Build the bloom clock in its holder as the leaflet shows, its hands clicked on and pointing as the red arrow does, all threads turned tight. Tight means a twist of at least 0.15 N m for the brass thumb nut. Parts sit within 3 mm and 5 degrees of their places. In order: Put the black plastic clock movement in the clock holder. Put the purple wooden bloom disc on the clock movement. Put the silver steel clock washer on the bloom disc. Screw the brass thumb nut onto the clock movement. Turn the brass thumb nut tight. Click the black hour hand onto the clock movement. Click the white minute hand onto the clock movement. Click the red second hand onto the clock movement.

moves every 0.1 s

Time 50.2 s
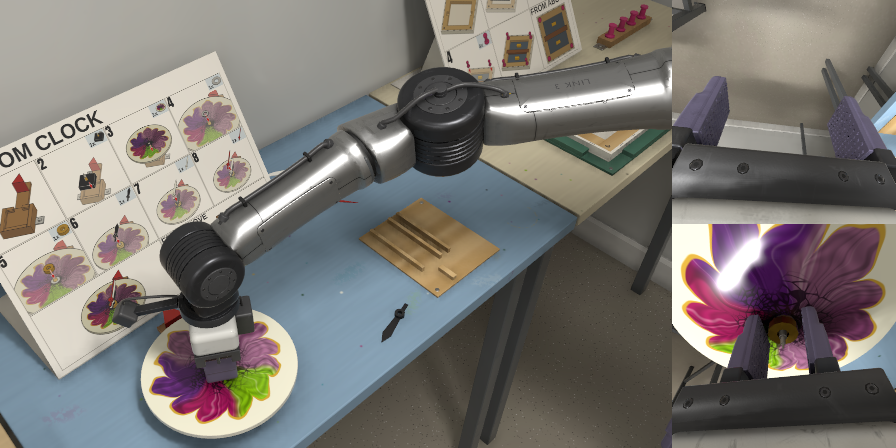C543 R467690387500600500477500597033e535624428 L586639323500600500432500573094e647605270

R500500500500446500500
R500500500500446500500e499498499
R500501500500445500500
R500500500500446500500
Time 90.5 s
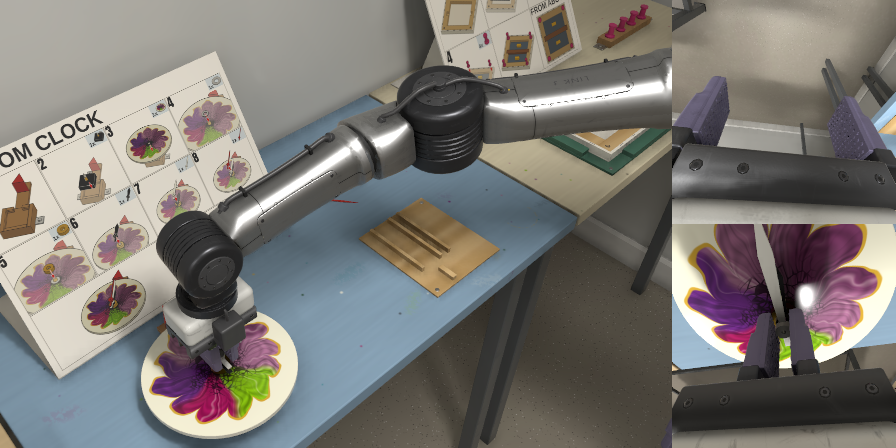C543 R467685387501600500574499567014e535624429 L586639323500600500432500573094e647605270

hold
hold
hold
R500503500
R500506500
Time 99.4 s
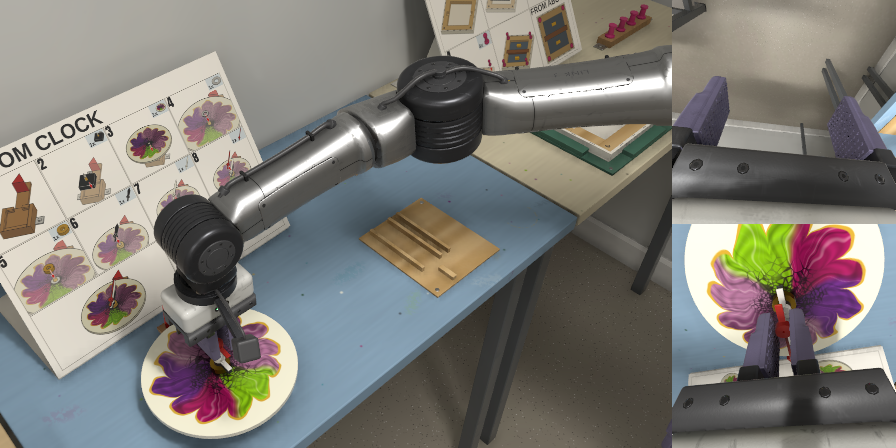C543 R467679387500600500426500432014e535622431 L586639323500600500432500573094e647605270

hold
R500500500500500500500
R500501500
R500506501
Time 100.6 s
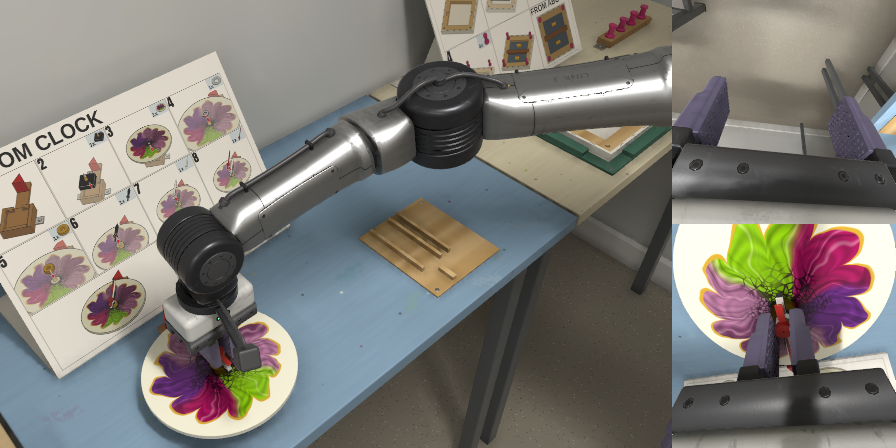C543 R467684387500600500426500432014e535623430 L586639323500600500432500573094e647604270

R499500501
R498500500
R499500498
R500500499
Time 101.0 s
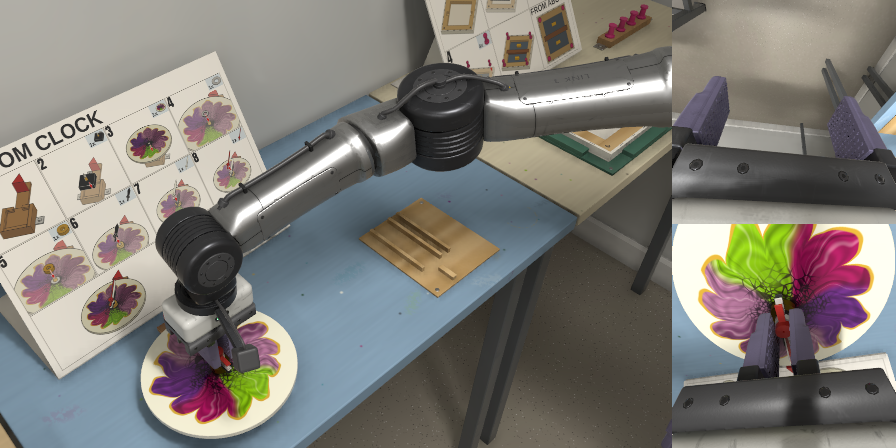C543 R466684387500600500426500432014e535623429 L586639323500600500432500573094e647604270

R501500500
R501501500
R500501500
hold
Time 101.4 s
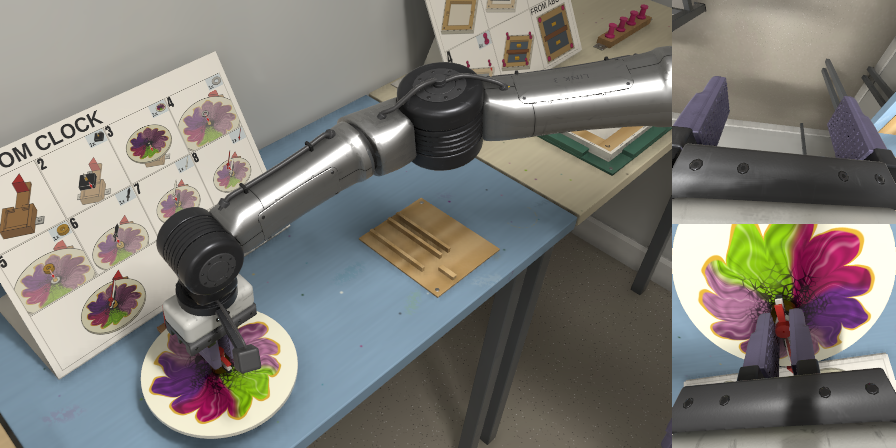C543 R467684387500600500426500432014e535623430 L586639323500600500432500573094e647604270

hold
R500503500
R500505500
R500507500
R500509500
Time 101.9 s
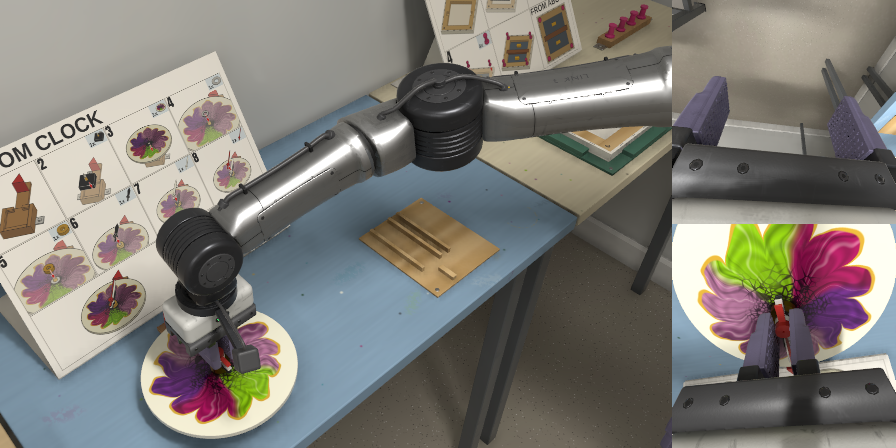C543 R466685387500600500426500432014e535623429 L586639323500600500432500573094e647604270

R500509500500500500500
R500508500
hold
hold
R500504500
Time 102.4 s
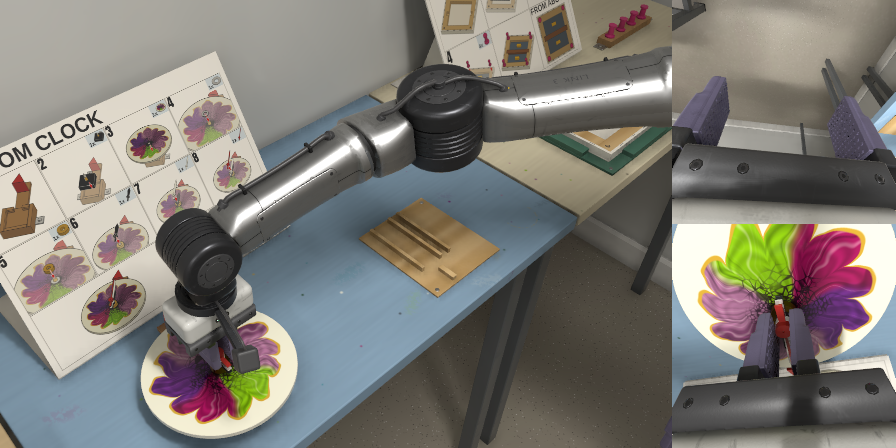C543 R466685387500600500426500432014e535624429 L586639323500600500432500573094e647604270

R500502500500500500516
R500501500
hold
hold
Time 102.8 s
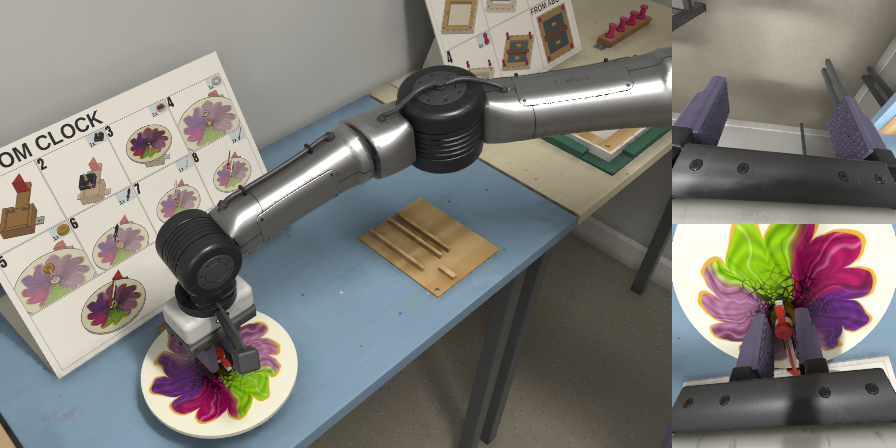C543 R467685387501600500427500432027e535624429 L586639323500600500432500573094e647604270

hold
hold
R500498500
R500490500
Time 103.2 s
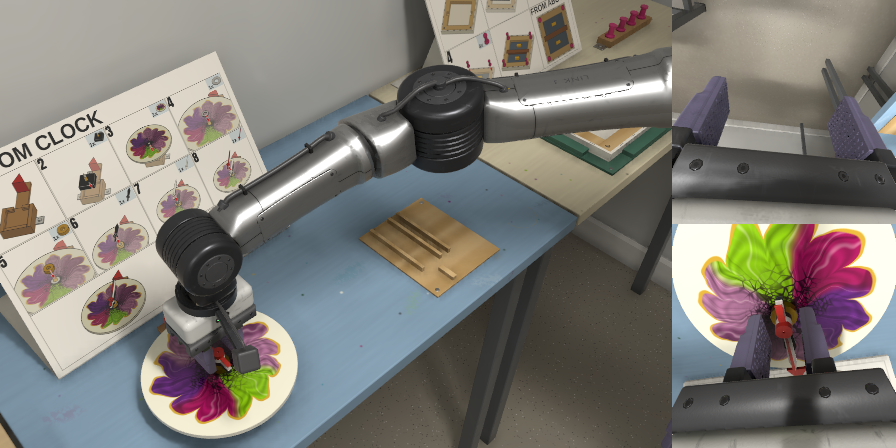C543 R467684387500600500427500432030e535624429 L586639323500600500432500573094e647604270

R499481501500500500530
R497470503
R496462504
R493460508
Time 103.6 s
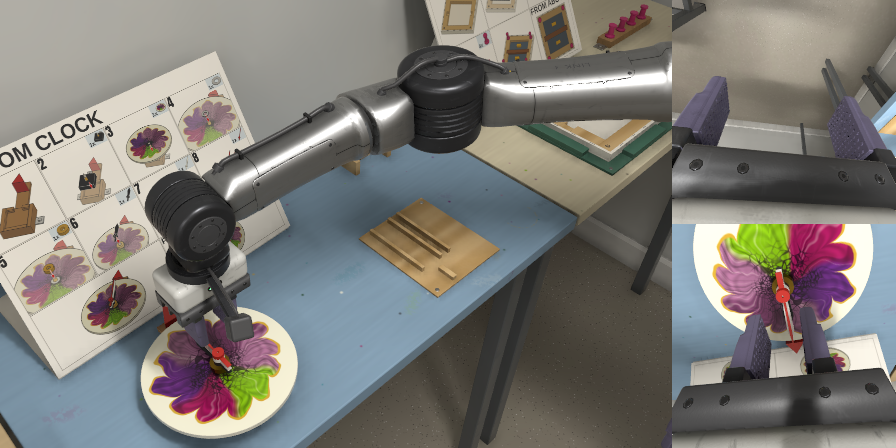C543 R465670388500600500427500432035e534618432 L586639323500600500432500573094e647604270

R490465511
R491474511
R493483507
R496492504
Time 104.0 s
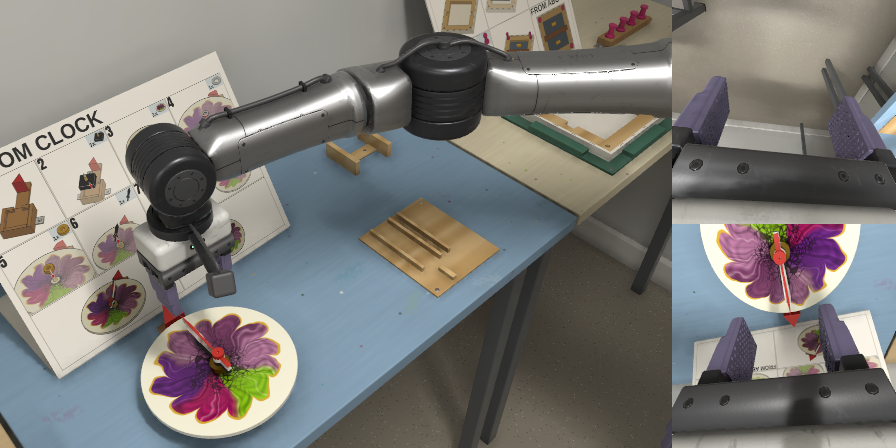C543 R462661392500600500427500432060e534613431 L586639323500600500432500573094e647604270

hold
hold
hold
hold
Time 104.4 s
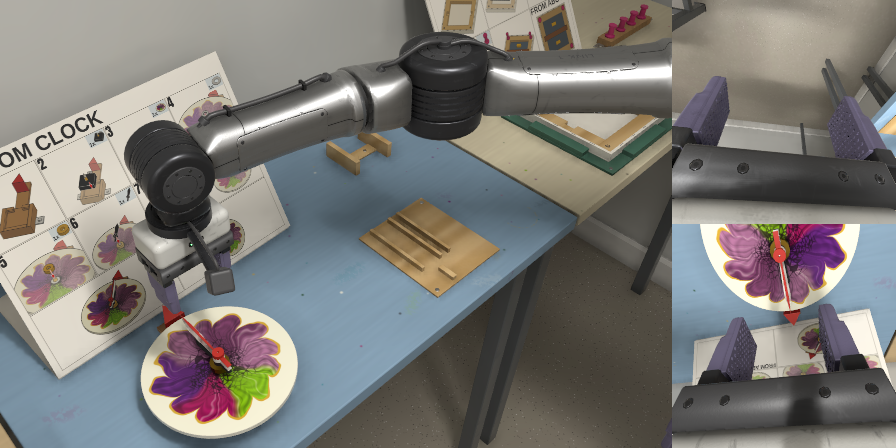C543 R461660393500600500427500432060e534613430 L586639323500600500432500573094e647604270

hold
hold
hold
hold
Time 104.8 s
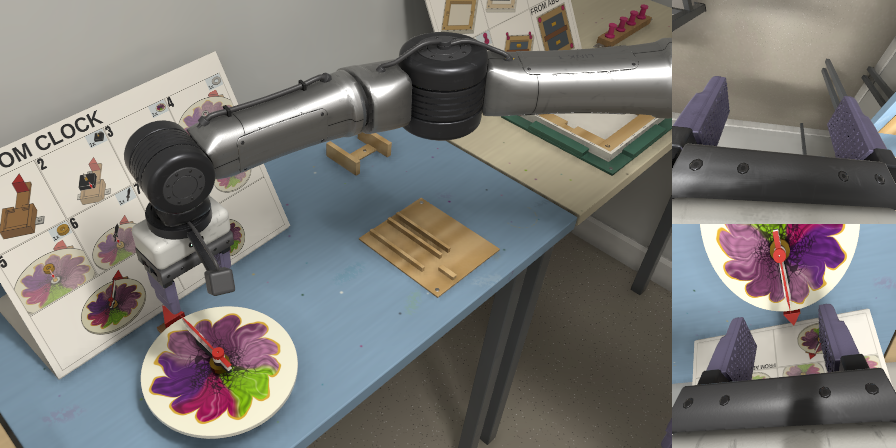C543 R461660393500600500427500432060e534613430 L586639323500600500432500573094e647604270

done
